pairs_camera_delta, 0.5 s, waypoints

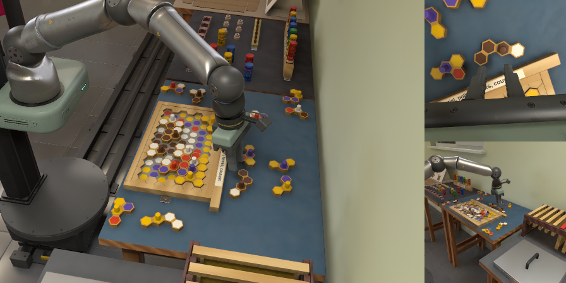R 59 50 1011, 13 77 62, -47 60 -65, 26. Base. Camera 779, 6 -74 -67

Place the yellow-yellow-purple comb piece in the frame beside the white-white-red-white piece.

position x=+129 y=+32 z=+2 rotation rx=-11.4 ry=+8.9 rz=-17.8 | base forward=+0 left=+0 turn_left=+0.0
